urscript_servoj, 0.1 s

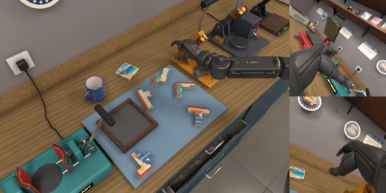R joints -24 74 13 109 -23 -40 109, 537 -526 1061, 75 -22 -62, 51 -40 76, 27, tips 13 12 105, 13 66 105, 5 37 62, -8 33 56, -18 33 50. L joints -4 16 24 143 50 -54 72, 456 240 1162, 60 -80 -3, -80 -59 -8, 81, tips 13 10 103, 18 -89 104, 3 -89 105, -11 -90 102, -24 -88 86. Torso joints 764. Base. Camera 375 203 1700, 23 -57 -79, -93 -37 -1
servoj([-0.4275, 1.2884, 0.2219, 1.9038, -0.3954, -0.6912, 1.8945]) # right
rq_move(170) # right
set_thumb([0.013, 0.012, 0.105]) # right
set_index([0.013, 0.066, 0.105]) # right
set_middle([0.005, 0.037, 0.062]) # right
set_ring([-0.008, 0.033, 0.056]) # right
set_little([-0.018, 0.033, 0.050]) # right
servoj([-0.0653, 0.2829, 0.4216, 2.4958, 0.8740, -0.9380, 1.2601]) # left
rq_move(0) # left
set_thumb([0.013, 0.010, 0.103]) # left
set_index([0.018, -0.089, 0.104]) # left
set_middle([0.003, -0.089, 0.105]) # left
set_ring([-0.011, -0.090, 0.102]) # left
set_little([-0.024, -0.088, 0.086]) # left
set_torso([0.764])
set_base([0.000, 0.000, 0.0000])

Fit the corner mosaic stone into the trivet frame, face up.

servoj([-0.3999, 1.3849, 0.1375, 1.9451, -0.1502, -0.8719, 1.8563]) # right
rq_move(171) # right
set_thumb([0.013, 0.013, 0.105]) # right
set_middle([0.006, 0.037, 0.063]) # right
set_little([-0.018, 0.033, 0.051]) # right
set_base([0.000, 0.000, 0.0001])
